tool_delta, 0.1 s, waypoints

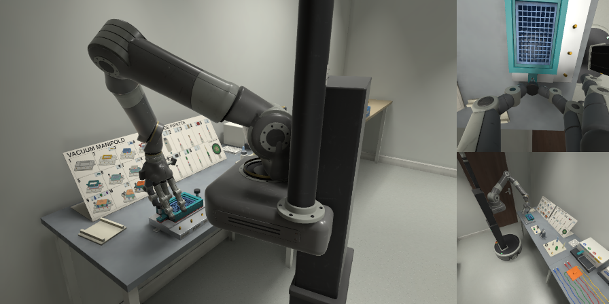R -267 558 992, 1 100 1, 78 0 -62, 19, tips 0 -23 175, 30 99 175, 0 19 177, -30 105 172. Base. Camera 1467, 0 34 94, 100 1 0

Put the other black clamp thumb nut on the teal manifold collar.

R500500504500500500485t500518493i500500500m500473488r500503498 B500500500
